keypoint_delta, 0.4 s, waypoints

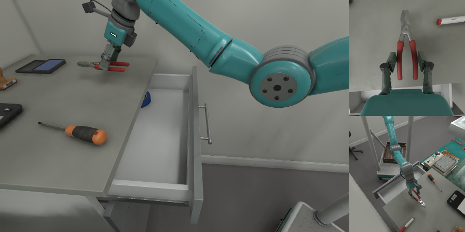R -215 218 522, -52 85 8, 15 0 99, 53. Camera 1189, 0 66 76, 100 0 0

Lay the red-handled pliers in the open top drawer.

R584506478493498570541498533
